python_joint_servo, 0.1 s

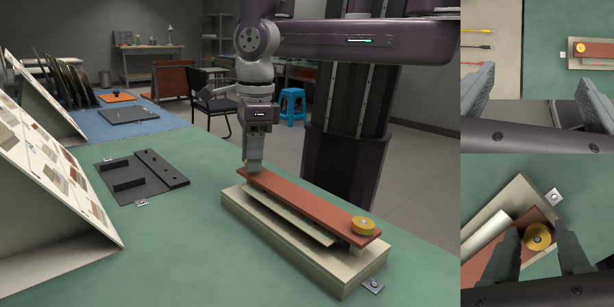R joints -29 39 38 103 -74 0 -33, 324 -45 94, 0 0 -100, -71 -71 -1, 41. L joints 63 -6 35 118 54 45 50, 301 379 352, 53 -23 -82, -40 -92 -1, 94. Torso joints 888. Base. Camera 749 232 324, -73 -56 -39, -62 79 2
right.servo_j([-0.498, 0.674, 0.663, 1.798, -1.291, -0.002, -0.569])
right.gripper.move(0.041)
left.servo_j([1.101, -0.107, 0.613, 2.051, 0.944, 0.794, 0.872])
left.gripper.move(0.094)
torso.move(0.888)
base.move(0.000, 0.000, 0.000)

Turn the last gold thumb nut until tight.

right.servo_j([-0.499, 0.679, 0.657, 1.799, -1.287, -0.001, -0.565])
right.gripper.move(0.023)
